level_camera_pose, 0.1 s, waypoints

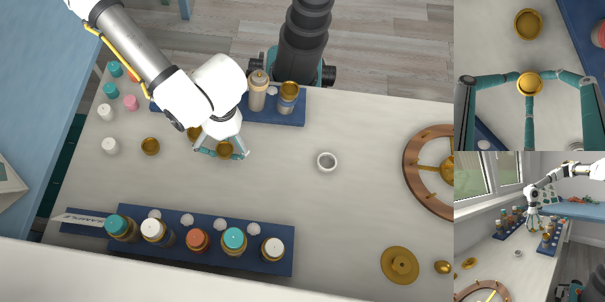R -25 745 314, 0 100 0, 92 0 38, 40, tips 0 -26 198, 24 14 199, -23 14 199. Base. Camera 779, -2 92 38, 100 3 0
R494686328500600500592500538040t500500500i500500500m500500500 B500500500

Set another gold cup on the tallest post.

R496670331500600499592500538026t500510497i485491496m515491496
